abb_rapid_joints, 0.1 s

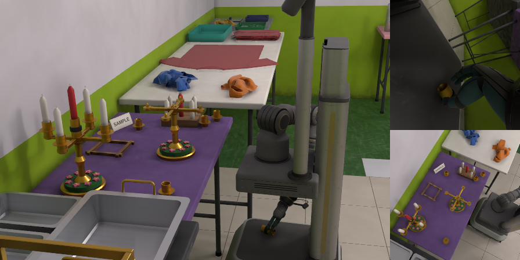R joints 120 93 -2 109 25 26 137, 53 -46 288, 35 -3 -93, 35 93 10, 42, tips 13 13 104, 20 68 106, 5 67 106. Torso joints 286. Camera -139 1783 1460, 26 -89 -36, -96 -27 -4
MoveAbsJ [120.2,93.4,-2.3,108.7,24.9,26.2,136.5], vmax, fine, tool0;
g_MoveTo 41.8;
Set_thumb [12.8,12.8,104.3];
Set_index [19.8,67.6,105.7];
Set_middle [5.3,66.8,105.5];
Set_torso [286.1];

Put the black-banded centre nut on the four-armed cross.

MoveAbsJ [119.6,97.3,-2.0,104.6,25.5,26.3,136.8], vmax, fine, tool0;
g_MoveTo 43.3;
Set_thumb [12.8,11.1,104.3];
Set_index [19.9,67.1,105.7];
Set_middle [5.4,67.4,105.5];
